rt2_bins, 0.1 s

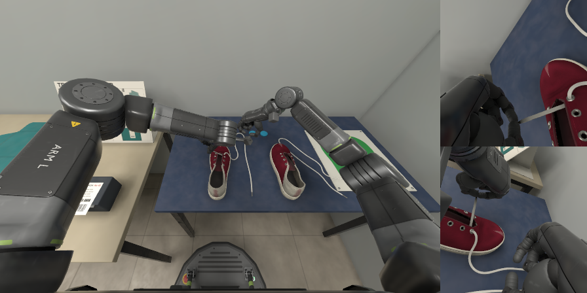R 557 -121 152, -7 3 -100, 47 88 0, 6, tips 17 32 106, 18 62 108, 6 43 74, -10 40 66, -21 39 59. L 514 53 107, -5 37 -93, -99 -12 1, 0, tips 17 -39 107, 19 -51 109, 7 -44 68, -10 -41 61, -21 -40 55. Base. Head 0 46. Camera 101 -1 603, 66 0 -76, 0 -100 0

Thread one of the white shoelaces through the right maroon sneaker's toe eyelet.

0 128 128 128 128 128 128 239 128 128 128 128 128 128 128 128 128 128 128 128 128 128 128 127 135 133 128 127 130 255 128 128 128 128 128 128 128 128 127 128 127 127 128 128 127 128 128 128 128 128
